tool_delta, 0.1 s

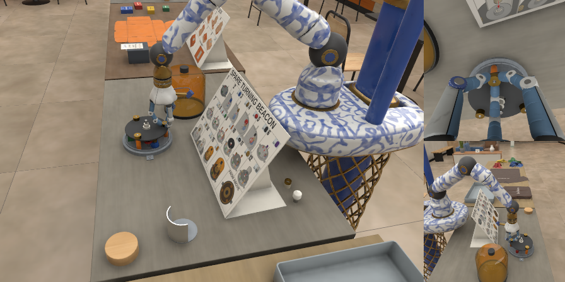R -144 646 962, 0 100 -1, -47 -1 -88, 17, tips 0 -16 146, 15 8 146, -13 9 146. Base. Camera 722, 2 60 80, 100 -4 0

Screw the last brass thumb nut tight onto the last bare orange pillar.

R498499499500500555485t500518490i473488483m524483483 B500500500
